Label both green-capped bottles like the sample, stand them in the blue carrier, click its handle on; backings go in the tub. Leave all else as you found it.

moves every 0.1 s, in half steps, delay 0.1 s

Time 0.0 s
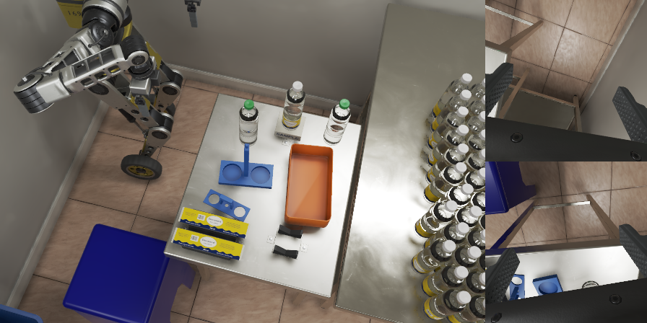C565 R434794441500600500513500599110e368757420 L467789520500600500513500599110e469746591

hold
R500494500 L500494500
R500482500e500482500 L500482500e500482500
R500466500e500464500 L500466500e500464500
R500452500e500454500 L500454500e500454500
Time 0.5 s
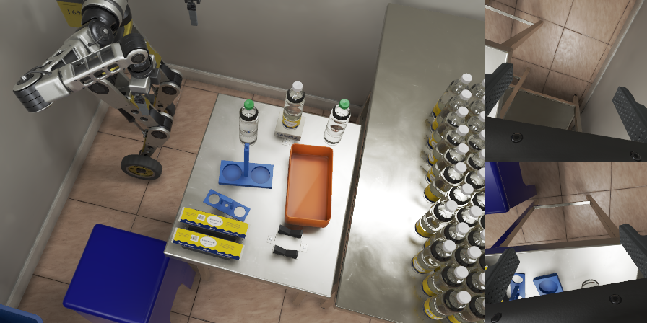C565 R434791441500600500513500599110e368756420 L467786520500600500513500599110e469744591

R500446500e502454500 L500448500e498454498
R500452500e502456500 L500452500e498456500
R500458500e500458500 L500458500e500458500
R500464500e500460500 L500462500e502460500
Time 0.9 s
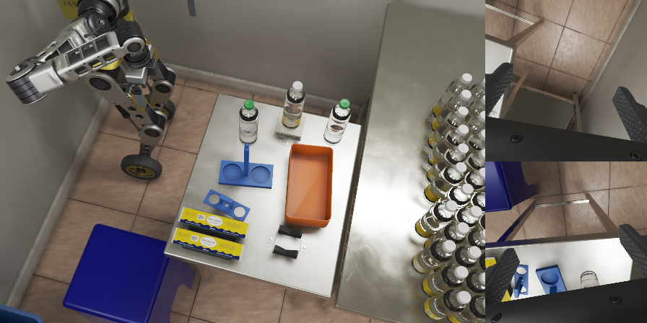C565 R434779441500600500513500599110e368743420 L467774520500600500513500599110e469732591

R500474500e498462498 L500472500e504464501
R500488500
hold
hold
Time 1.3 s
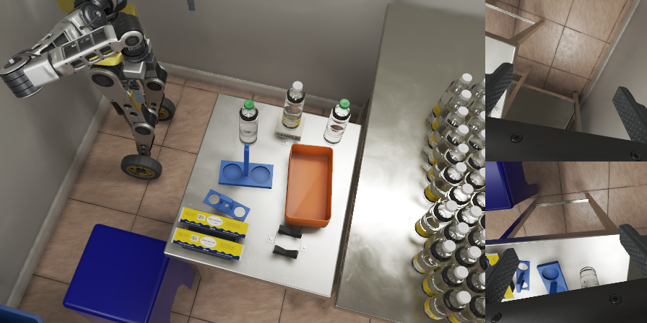C565 R434775441500600500513500599110e368738420 L467771520500600500513500599110e469727591

hold
hold
R500500500
R505504503502502500500
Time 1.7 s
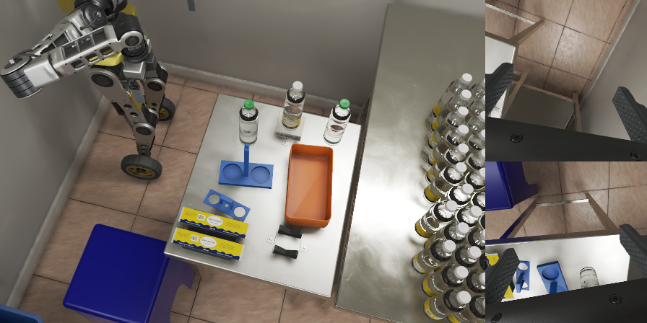C565 R434775441500600500513500599110e368739420 L467771520500600500513500599110e469727591

R512510510508504499500
R521518519516508498500
R531526530526512496500
R541534540534516495500e526540482
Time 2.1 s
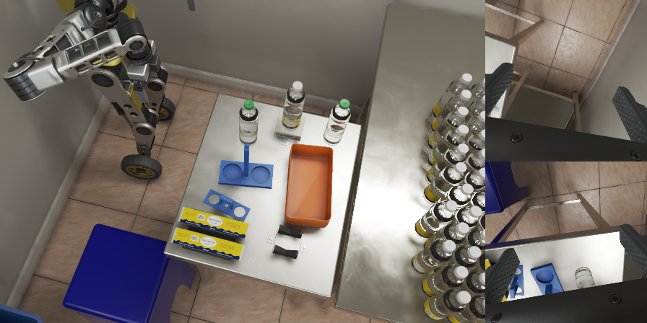C565 R438779445502599511519488598110e370742418 L467771520500600500513500599110e469727591

R548538551540522498500e535550478
R554540565549528501500e539554480
R560540576555532506500e544560481
R566538585560536511500e550570484
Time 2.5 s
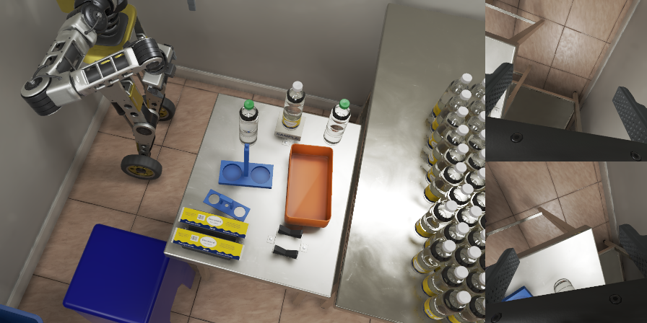C565 R450788458506589544537457582110e379754414 L467771520500600500513500599110e469727591

R567536595564540519500e553576490 L500500500
R568532601569542528500e556582496
R569528605570542536500e557586503
R569526607570542546500e558586511
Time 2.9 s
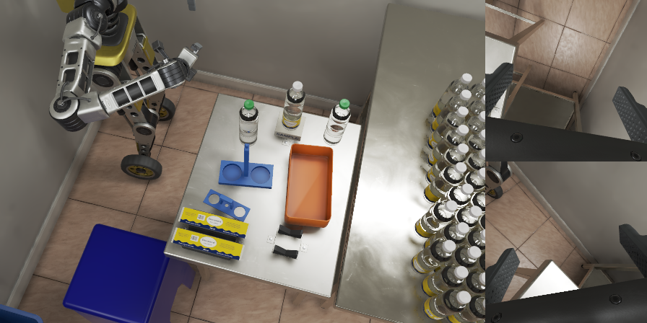C565 R464795480510560580568437538110e391772413 L467771520500600500513500599110e469727591

R567524609569540554500e558588520
R565524607568538560500e555590530
R561526606565534567500e554588538
R554528605561530572500
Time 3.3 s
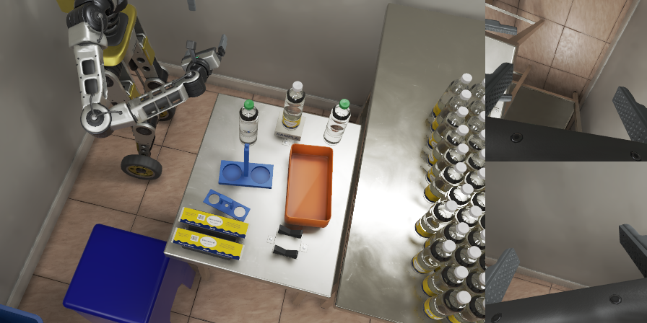C565 R477800500516525596592462495110e401787417 L467771520500600500513500599110e469727591

R546530604556524572500
R538532601550520573500
R531532598545516570500
R522532594538512565500
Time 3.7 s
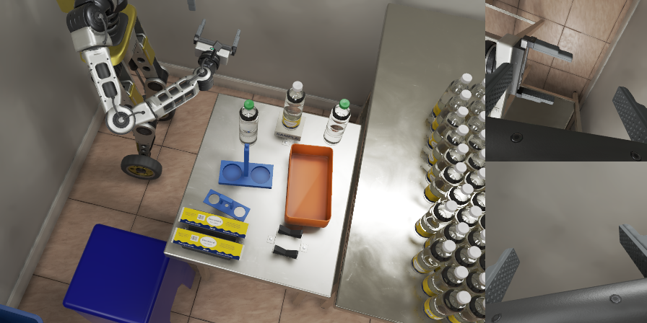C565 R487807525527495596593528475110e412808431 L467771520500600500513500599110e469727591

R516532589533508560500
R508528580529506554500
R504524568521504547500
R500520555516502538500
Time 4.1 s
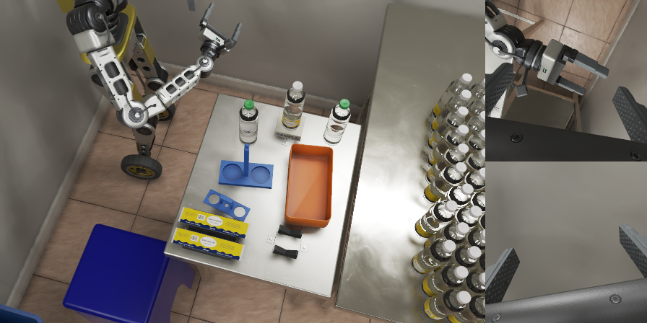C565 R489813543535488593571568482110e417816442 L467771520500600500513500599110e469727591

R500514542512502526500
R498510529509500517500
R498506512503500508500
R500502502
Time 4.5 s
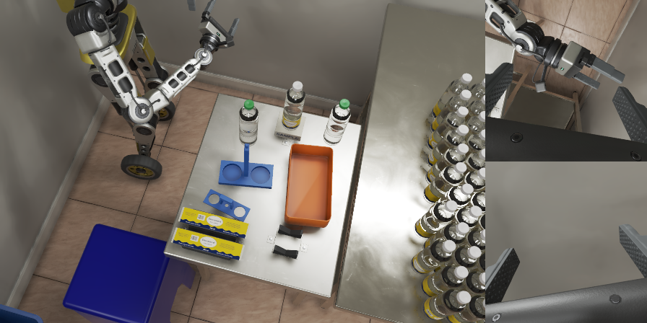C565 R489815549538487592560578486110e419819446 L467771520500600500513500599110e469727591

R500498500500500500500
hold
R500500500
B500500499
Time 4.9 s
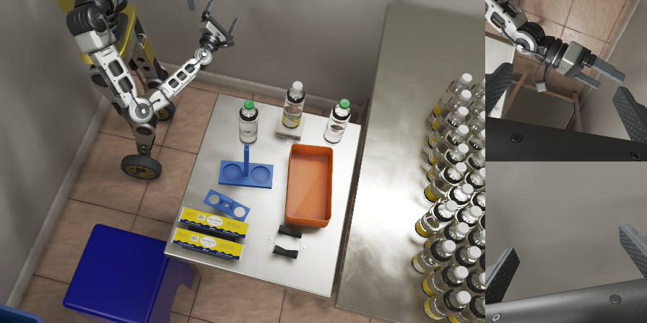C565 R489815549538487592560579486110e419819446 L467771520500600500513500599110e469727591

B501500494
B501500487
B502500479
B503500471
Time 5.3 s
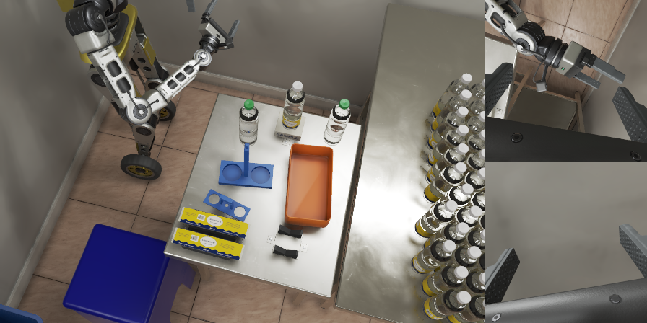C565 R489815546541487590560578484110e416819445 L466771517500600500517500599110e471727588

R500500498 L500500498 B504500464
B504500457
B505500451
B506500445
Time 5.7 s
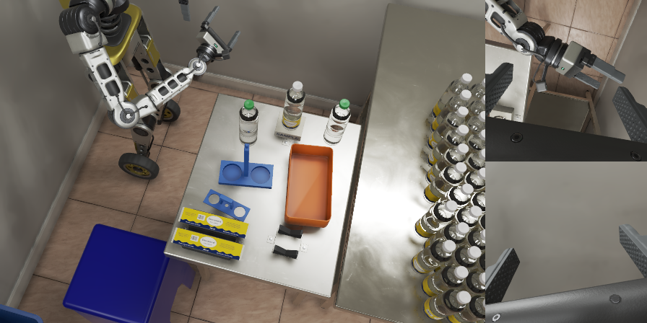C565 R490815532552487585557578477110e405819441 L464771507500600500529500596110e478727577

B506499440
R500500498 B506499435
L498500498 B507499430
B508500426
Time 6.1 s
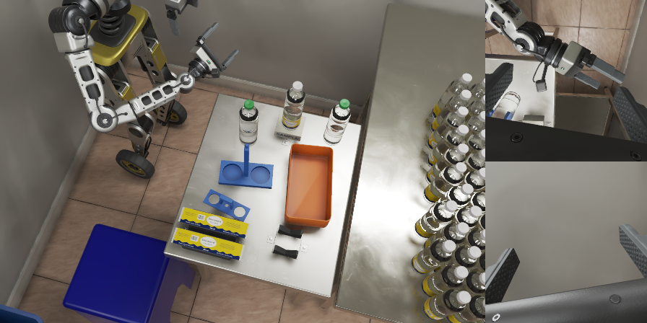C565 R489815511567487573552578466110e387819439 L458771491500600500547500588110e485727557

B508500422
B508500420
B508499418
B508499417
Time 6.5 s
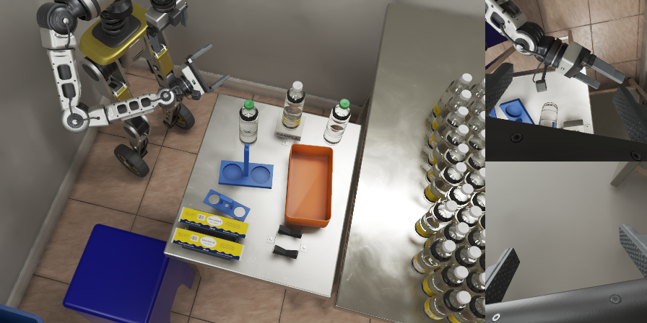C565 R483815489581487557544578456110e371819439 L449771476500600500564500577110e489727538

B509499416
B509499416
B508500417
B508500419
